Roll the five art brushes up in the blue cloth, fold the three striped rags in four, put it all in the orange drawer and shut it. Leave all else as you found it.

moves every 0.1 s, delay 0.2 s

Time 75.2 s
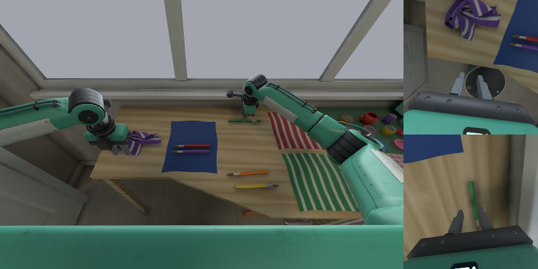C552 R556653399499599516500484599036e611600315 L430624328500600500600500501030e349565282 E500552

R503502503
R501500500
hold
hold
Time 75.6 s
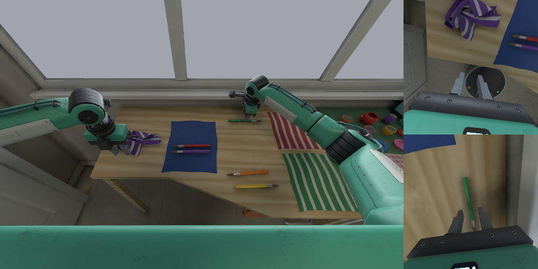C552 R557654400499599517500483599036e611600315 L430624328500600500600500501030e349565282 E500552

R500502500
R500506501
R500510502
R501512502500500500497
R501512502
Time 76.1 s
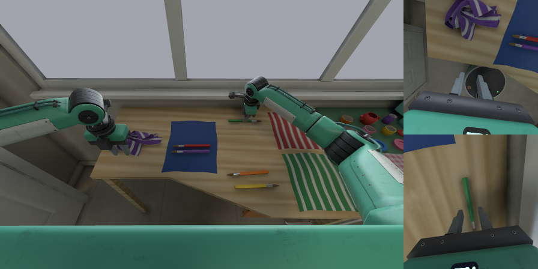C552 R557657401499599517501483599036e610601315 L430624328500600500600500501030e349565282 E500552

R501511502
R500509502
R500506501
R500503500
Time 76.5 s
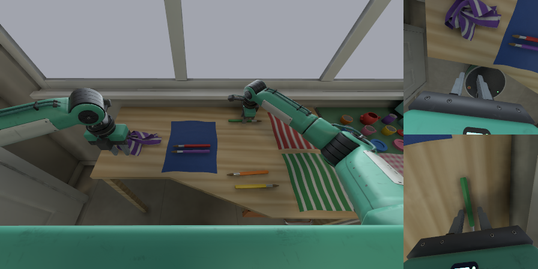C552 R557662402499599517501483599033e608603316 L430624328500600500600500501030e349565282 E500552

hold
hold
R501499499500501500496
hold
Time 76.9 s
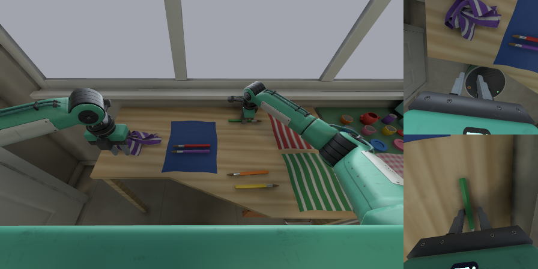C552 R557663403499599517501483599033e607603316 L430624328500600500600500501030e349565282 E500552

R500499499500500500496
hold
R500499499501500500496
hold
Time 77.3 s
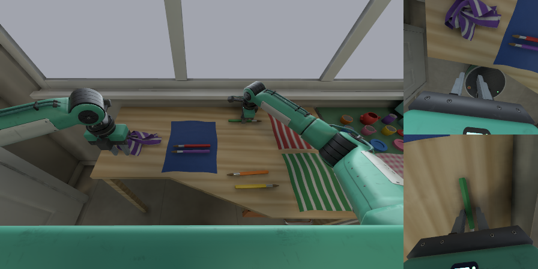C552 R557663403500599517501483599025e607603316 L430624328500600500600500501030e349565282 E500552

R501500499500500500496
hold
R500499499500500500496
hold
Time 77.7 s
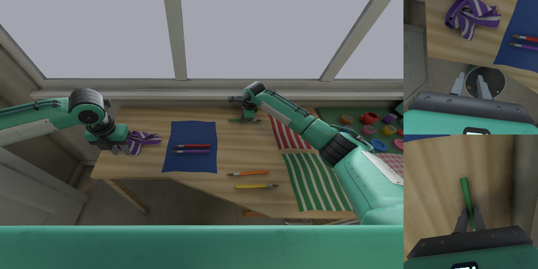C552 R557663403500599517501483599015e607603315 L430624328500600500600500501030e349565282 E500552

R501499499500500500496
hold
hold
R500499499
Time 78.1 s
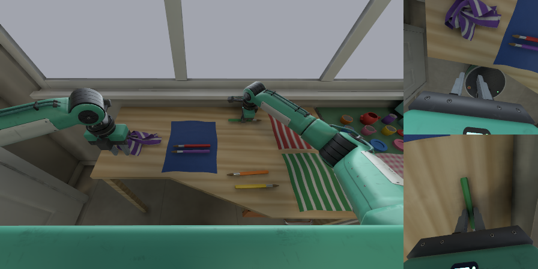C552 R557663402500599517501483599015e607603315 L430624328500600500600500501030e349565282 E500552

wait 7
R500494498
R500489497
R499484496
R499483495
R498483494
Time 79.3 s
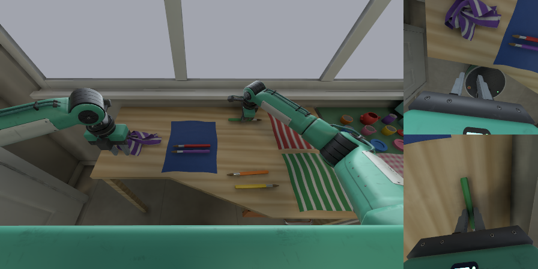C552 R557661402500598517501483598015e608602315 L430624328500600500600500501030e349565282 E500552

R498486493
R494489491
R490492488
R482494484499500500500
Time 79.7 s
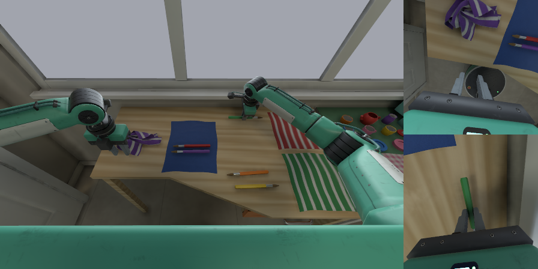C552 R555655400500599517501483598015e610601315 L430624328500600500600500501030e349565282 E500552

R476495480498500500500
R470495477497499500500
R466496474497499500500
R462496471497499500500
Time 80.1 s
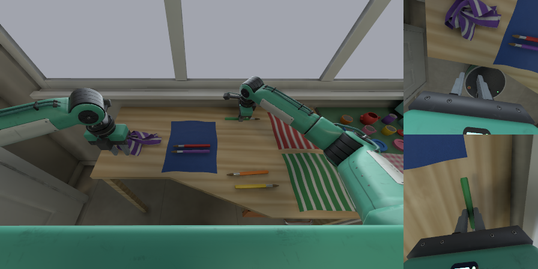C552 R547652393500599516501484599015e608602315 L430624328500600500600500501030e349565282 E500552

R459496470497499500500
R457496469497499500500e479505507
R456496469497500500500e476504508
R456496471497500500500
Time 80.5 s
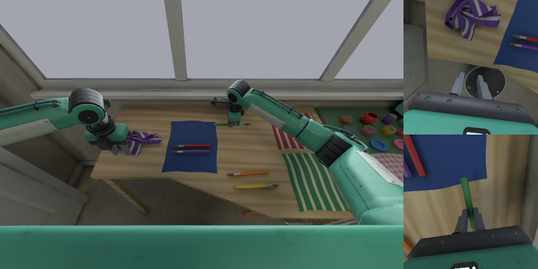C552 R531651381500599512500488599015e602605317 L430624328500600500600500501030e350565282 E500552

R458497472496499500500
R460498473
R463498476497500500500
R468498480497500500500
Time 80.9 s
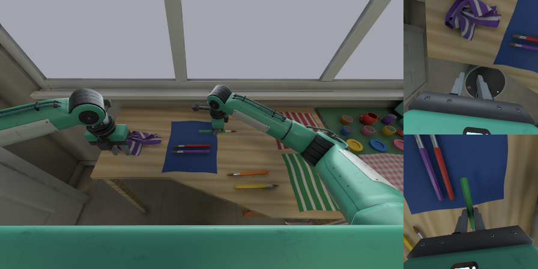C552 R511650368500600507499493600015e591608320 L430625328500600500600500501030e350566282 E500552

R472499484
R476502486498500501500
R479504489
R480508490499500500500
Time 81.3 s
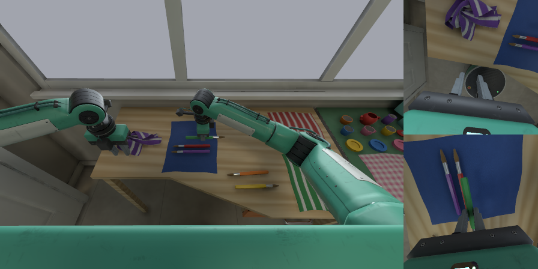C552 R500650362500600504499496600015e581610321 L430625328500600500600500501030e350566282 E500552

R480511491499500500500
R482513492
R486513493499500500500
R490510495
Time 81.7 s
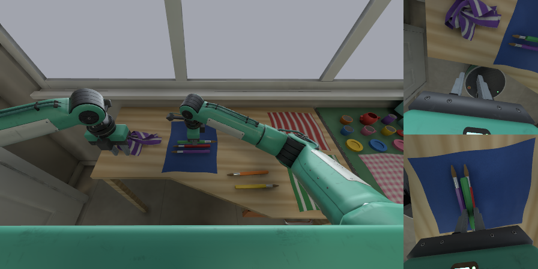C552 R491654358500600501499499600015e574612321 L430625328500600500600500501030e350566282 E500552

R494507496
R497503497
hold
hold
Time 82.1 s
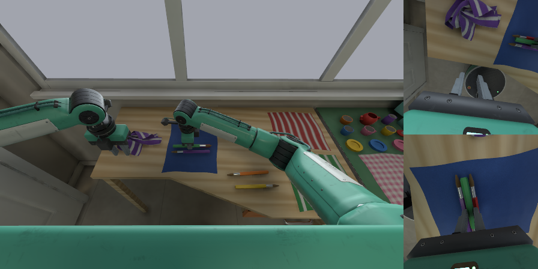C552 R487658356500600500499500600015e571614320 L430625328500600500600500501030e350566282 E500552

hold
R500500500
R500502500
R500503499
R500503499
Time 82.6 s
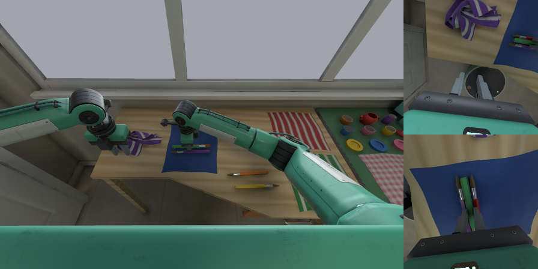C552 R487659356500600500499500600015e571614320 L430625328500600500600500501030e350566282 E500552

R500503499
hold
hold
R501499500
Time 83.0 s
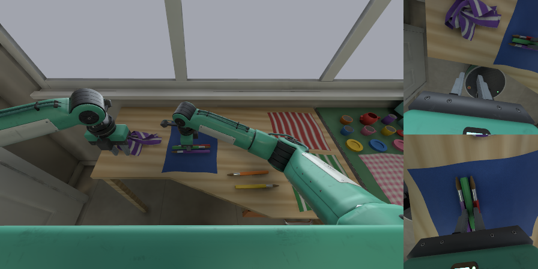C552 R486660356500600500499500600015e571615320 L430625328500600500600500501030e350566282 E500552

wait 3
R501499499500500500510
R501499499500500500507
hold
hold
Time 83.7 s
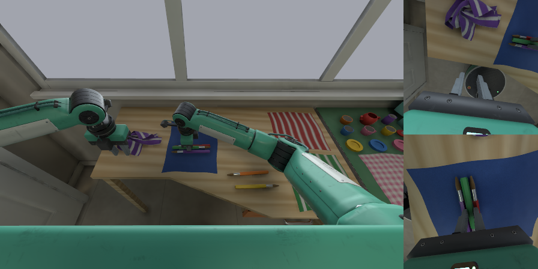C552 R486660356500600500499500600022e571615320 L430625328500600500600500501030e350566282 E500552

hold
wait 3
R501496499500500500503
R501491499
R502485498
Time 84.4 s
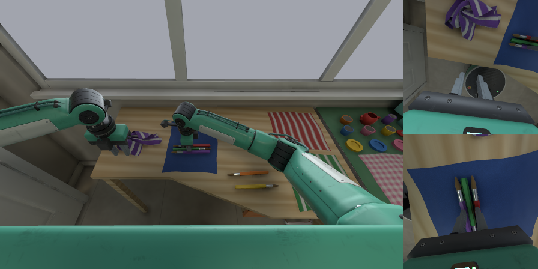C552 R486660356500600500499500600025e571614320 L430625328500600500600500501030e350566282 E500552

R503483497
R505485496500500501509
R509490494
R516493490500500500509
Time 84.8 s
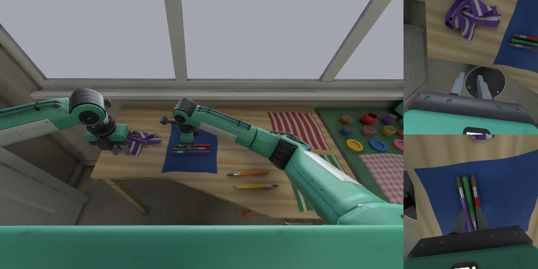C552 R487654356500600500499500600034e572613321 L430625328500600500600500501030e350566282 E500552

R524495486
R531496483500499500508e531500495
R537496480e542490497
R542496477499499500508e546489494
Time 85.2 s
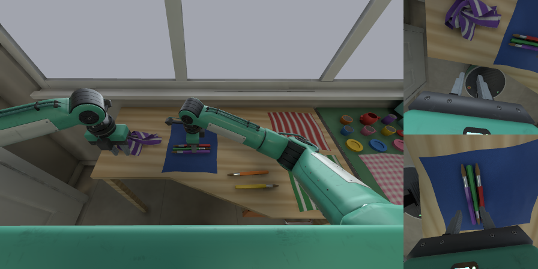C552 R496652351500600501498499600051e582613319 L430625328500600500600500501030e350566282 E500552

R545497474499499500500e547494487
R547498473499499500508e547499481
R548497473
R548497473499499500509
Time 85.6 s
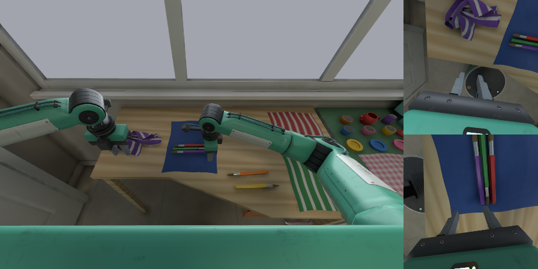C552 R516650339500600500497500600067e601611314 L430624328500600500600500501030e350566282 E500552

R547498474
R544499475500499500508
R540499477500499500500
R534499481499499500508
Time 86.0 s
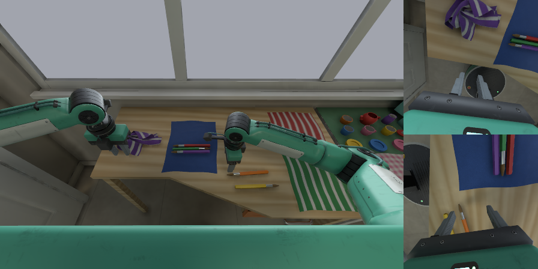C552 R533650330499600500496500600084e620608303 L430624328500600500600500501030e349566282 E500552

R528499485
R522501487
R518504489
R515508491500499500500
